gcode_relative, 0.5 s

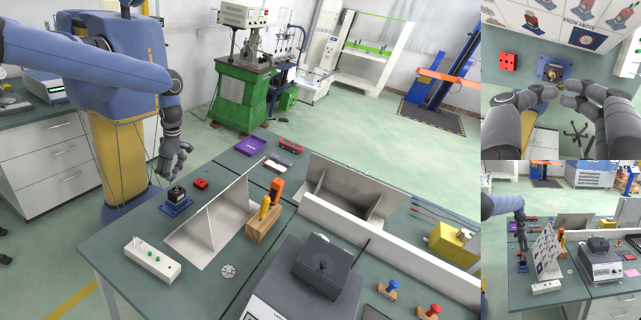R 636 -252 181, 5 -2 -100, 20 -98 3, 3, tips 0 -15 159, 15 14 161, -15 9 159. Base. Camera 1223 -785 826, -41 72 -57, 80 57 15

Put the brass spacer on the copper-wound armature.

G91 G1 X-4.7 Y11.9 Z-23.5 A0.2 B1.6 C0.0 S0.4
